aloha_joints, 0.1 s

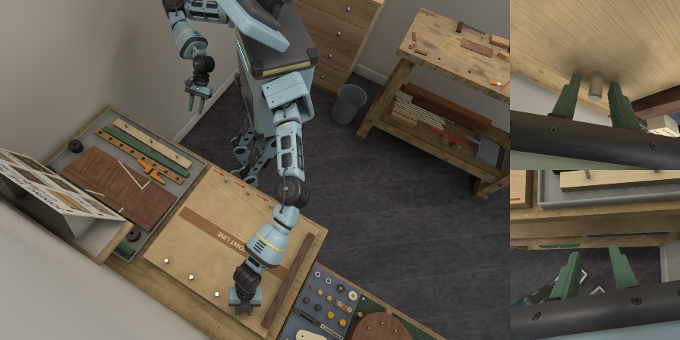R joints 97 28 -106 135 47 -61 -115, 309 8 152, 32 46 -83, 82 -58 0, 36. L joints 74 82 -101 46 -87 44 46, 290 865 49, 11 41 -91, -96 27 0, 36. Torso joints 519. Base. Camera 369 916 1267, -19 -44 -88, -96 26 9
[1.290, 1.425, -1.767, 0.804, -1.516, 0.773, 0.799, 0.33, 1.692, 0.481, -1.855, 2.361, 0.818, -1.066, -2.002, 0.33, 0.519, 0.000, 0.000, 0.000]

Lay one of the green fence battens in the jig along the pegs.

[1.297, 1.434, -1.764, 0.815, -1.526, 0.779, 0.802, 0.33, 1.692, 0.481, -1.855, 2.362, 0.818, -1.066, -2.002, 0.33, 0.519, 0.000, 0.000, 0.000]
